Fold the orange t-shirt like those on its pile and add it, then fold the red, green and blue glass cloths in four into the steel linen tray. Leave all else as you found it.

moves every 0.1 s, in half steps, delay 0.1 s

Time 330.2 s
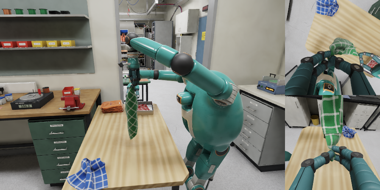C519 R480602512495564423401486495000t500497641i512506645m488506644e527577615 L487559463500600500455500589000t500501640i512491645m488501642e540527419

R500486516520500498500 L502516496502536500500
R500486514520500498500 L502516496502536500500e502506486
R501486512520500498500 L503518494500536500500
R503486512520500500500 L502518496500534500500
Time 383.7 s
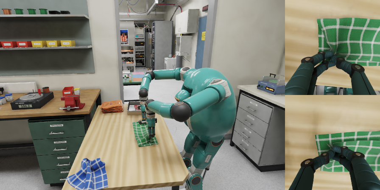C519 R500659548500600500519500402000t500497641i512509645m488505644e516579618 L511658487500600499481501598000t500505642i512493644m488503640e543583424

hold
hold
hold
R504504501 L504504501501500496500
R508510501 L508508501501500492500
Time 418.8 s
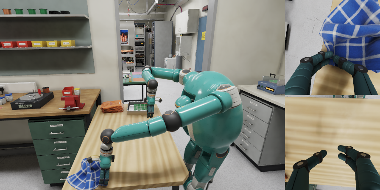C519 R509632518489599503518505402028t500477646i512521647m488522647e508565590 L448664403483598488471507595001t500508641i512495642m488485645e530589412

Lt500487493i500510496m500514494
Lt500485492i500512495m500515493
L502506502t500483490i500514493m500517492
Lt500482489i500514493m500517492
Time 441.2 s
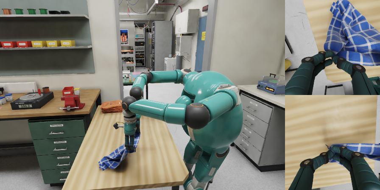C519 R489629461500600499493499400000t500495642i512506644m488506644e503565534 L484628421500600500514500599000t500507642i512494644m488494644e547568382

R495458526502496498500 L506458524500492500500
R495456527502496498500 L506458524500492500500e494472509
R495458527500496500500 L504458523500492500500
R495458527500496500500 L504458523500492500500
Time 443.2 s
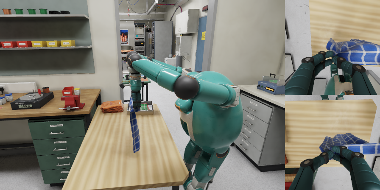C519 R485584491500600500514500401000t500495642i512506644m488506644e505542561 L490583449500600500486500599000t500506642i512495644m488494644e540544397

R498460530502494500500e516466522 L510460533500492500500e497470528
R499460528500492500500e516470522 L508460530500492500500e499468526
R500476518 L506476520e500478518
hold
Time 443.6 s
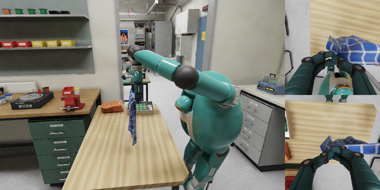C519 R484575498500600500519500402000t500495642i512506644m488506644e508536566 L492574455500600500481500598000t500506642i512495644m488493644e541536403

hold
R498500498
hold
L500498500
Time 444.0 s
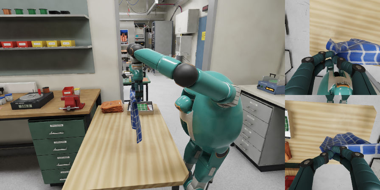C519 R484574499500600500519500402000t500495642i512506644m488506644e509536566 L493573456500600500481500598000t500506642i512495644m488493644e541535404

hold
R500500500
hold
hold
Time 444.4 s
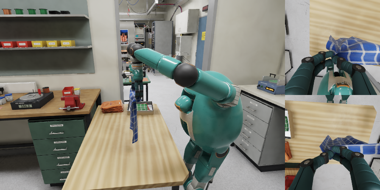C519 R484574499500600500519500402000t500495642i512506644m488506644e509535566 L492573456500600500481500598000t500506642i512495644m488493644e541535404

hold
hold
hold
hold
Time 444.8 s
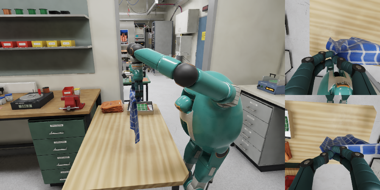C519 R484574499500600500519500402000t500495642i512506644m488506644e509535566 L492573456500600500481500598000t500506642i512495644m488493644e541535404

hold
hold
hold
hold
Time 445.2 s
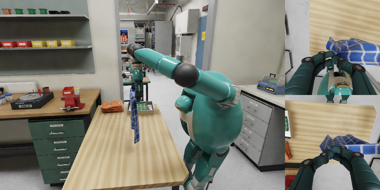C519 R484574499500600500519500402000t500495642i512506644m488506644e509535566 L492573456500600500481500598000t500506642i512495644m488493644e541535404

hold
hold
hold
hold
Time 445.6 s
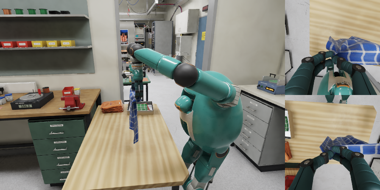C519 R484574499500600500519500402000t500495642i512506644m488506644e509535566 L492573456500600500481500598000t500506642i512495644m488493644e541535404

hold
B497499500
B489495499
B479490498
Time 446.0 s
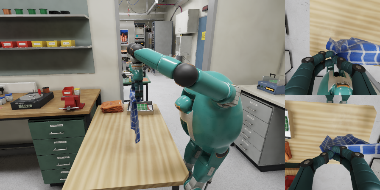C519 R484574499500600500519500402000t500495642i512506644m488506644e509535566 L493573456500600500481500598000t500506642i512495644m488493644e541535404

R507496505 B469486498
B460482497
B453479496
B447477496
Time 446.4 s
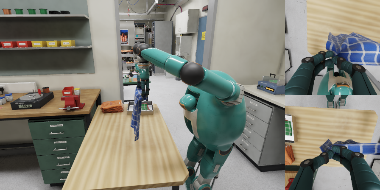C519 R495573507500600500519500402000t500495642i512506644m488506644e521535575 L503573464500600500481500598000t500506642i512495644m488493644e551535412

B442474496
B439473495
B437472495
B438473495
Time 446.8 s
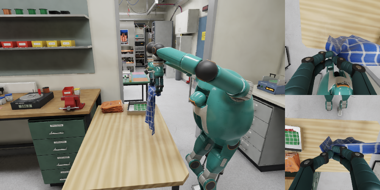C519 R517574524500600500517500402000t500495642i512506644m488506644e543535591 L524573481500600500483500598000t500506642i512495644m488493644e572535428

B440473496
B444475496
B449477496
B454480496
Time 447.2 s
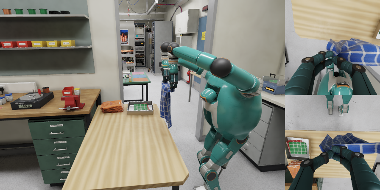C519 R541573541500600500516500401000t500495642i512506644m488506644e568535608 L548572498500600500484500599000t500506642i512495644m488493644e594535444

B462483497
B471487498
B481491499
B491496499
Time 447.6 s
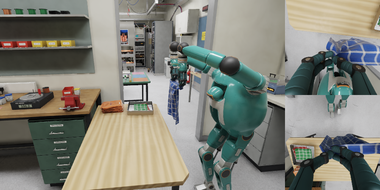C519 R557573553500600500515500401000t500495642i512506644m488506644e584535619 L564572510500600500485500599000t500506642i512495644m488493644e609535455

hold
hold
hold
hold
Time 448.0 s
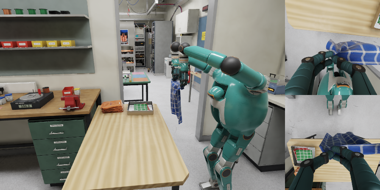C519 R558574554500600500515500401000t500495642i512506644m488506644e586535620 L565573511500600500485500599000t500506642i512495644m488493644e611535456

hold
hold
hold
hold
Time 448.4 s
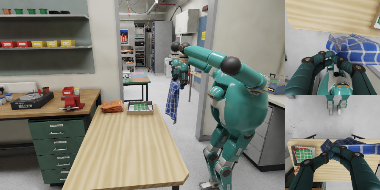C519 R559573554500600500515500401000t500495642i512506644m488506644e586535620 L565572511500600500485500599000t500506642i512495644m488493644e611535456

hold
R504526501 L506526501
R506552501 L510552501
R506566501 L508566501
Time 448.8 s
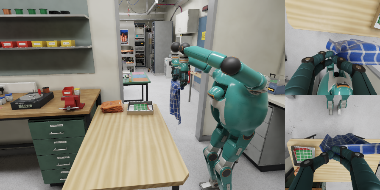C519 R559574554500600500515500401000t500495642i512506644m488506644e586536621 L565573511500600500485500599000t500506642i512495644m488493644e611536456

R506564501 L508564501
R506564503 L508564501
R508564501 L508564501
R506562501e495522509 L508562501
